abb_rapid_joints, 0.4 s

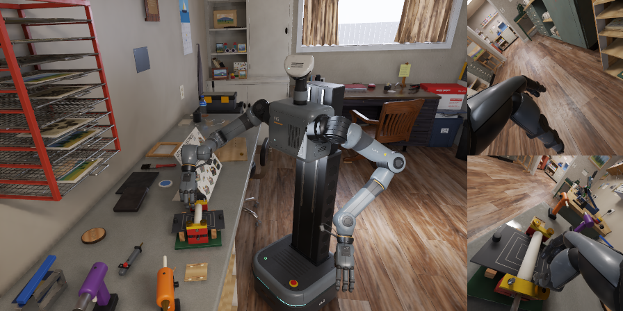R joints 41 41 -40 102 57 -66 3, 610 -73 869, -1 0 -100, 66 75 0, 32, tips 20 22 124, 26 71 124, 6 71 124, -13 40 66. L joints -52 37 -9 116 -21 -43 84, 240 436 634, 0 0 -100, -71 -70 0, 96, tips 17 13 122, 29 -106 123, 6 -107 125, -18 -107 121. Torso joints 604. Base. Camera 1057 925 1568, -51 -76 -41, -82 57 -4
T_ROB_R: MoveAbsJ [41.0,40.9,-40.3,101.9,57.4,-66.3,2.9], vmax, fine, tool0;
T_ROB_R: g_MoveTo 31.9;
T_ROB_R: Set_thumb [20.1,22.4,123.6];
T_ROB_R: Set_index [25.7,71.0,124.4];
T_ROB_R: Set_middle [5.6,70.8,124.4];
T_ROB_R: Set_ring [-13.1,40.4,66.5];
T_ROB_L: MoveAbsJ [-52.3,36.7,-9.4,115.9,-20.9,-42.7,83.7], vmax, fine, tool0;
T_ROB_L: g_MoveTo 96.0;
T_ROB_L: Set_thumb [16.9,12.7,121.9];
T_ROB_L: Set_index [29.1,-106.0,123.5];
T_ROB_L: Set_middle [5.6,-106.9,124.6];
T_ROB_L: Set_ring [-18.0,-107.0,121.0];
Set_torso [604.5];
Set_base [0.0,0.0,0.0];

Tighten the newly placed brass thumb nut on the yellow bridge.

T_ROB_R: MoveAbsJ [41.3,42.4,-38.6,99.0,60.7,-65.5,-2.1], vmax, fine, tool0;
T_ROB_R: g_MoveTo 28.0;
T_ROB_R: Set_thumb [14.9,26.6,123.2];
T_ROB_R: Set_index [25.3,70.8,124.3];
T_ROB_R: Set_middle [5.6,71.2,124.5];
T_ROB_R: Set_ring [-13.2,40.4,66.6];
T_ROB_L: MoveAbsJ [-52.4,36.7,-9.4,116.0,-21.0,-42.7,83.8], vmax, fine, tool0;
Set_base [0.1,0.0,0.1];
